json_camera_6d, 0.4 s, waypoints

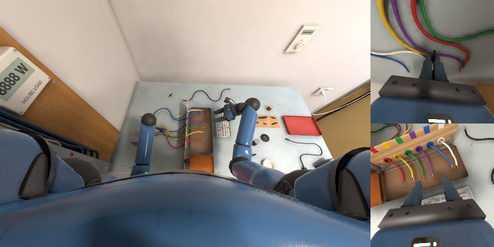R 197 -44 797, -66 23 72, 20 -87 46, 52. L -253 51 833, -30 30 90, -45 79 -41, 9. Base. Camera 798, 0 -47 -88
{"right": {"position": [0.197, -0.044, 0.797], "rotation": [-0.725, -0.446, -0.525, 0.200, -0.866, 0.459], "gripper": 0.052}, "left": {"position": [-0.253, 0.051, 0.833], "rotation": [0.839, 0.535, 0.102, -0.453, 0.789, -0.415], "gripper": 0.009}, "base": [0.000, 0.000, 0.000]}

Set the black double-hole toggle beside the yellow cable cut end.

{"right": {"position": [0.196, -0.045, 0.798], "rotation": [-0.725, -0.444, -0.526, 0.197, -0.866, 0.459], "gripper": 0.052}, "left": {"position": [-0.293, 0.044, 0.831], "rotation": [0.926, 0.307, 0.220, -0.179, 0.870, -0.459], "gripper": 0.000}, "base": [0.000, 0.000, 0.000]}
